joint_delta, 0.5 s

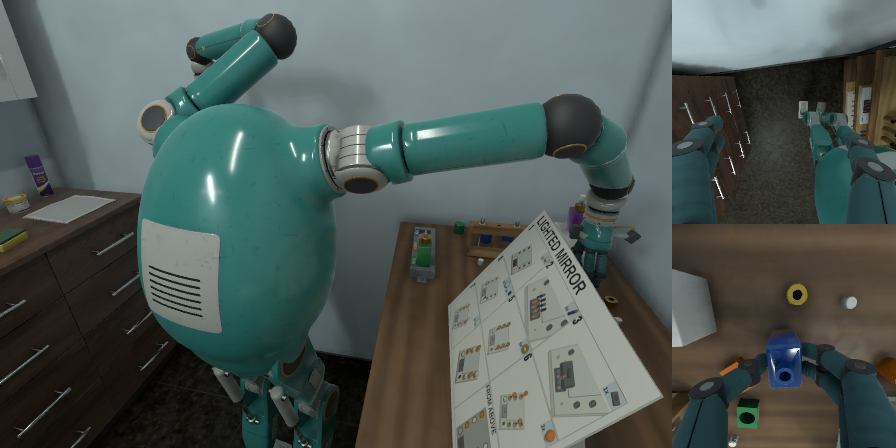R joints 57 106 -86 75 121 -57 142, 305 -689 57, 0 0 -100, -98 -21 0, 29, tips 0 -23 145, 12 23 146, -12 23 146. L joints 154 -9 115 132 -127 -82 7, 283 330 319, 0 0 -100, 0 -100 0, 126, tips 0 75 145, 12 -74 147, -12 -74 147. Torso joints 467. Base. Camera -564 -470 559, 81 38 -45, 42 -91 -3

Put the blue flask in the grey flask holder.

R519544525552477465513485t500514496i500488497m500488496 L500501500500500501499500 B500500500
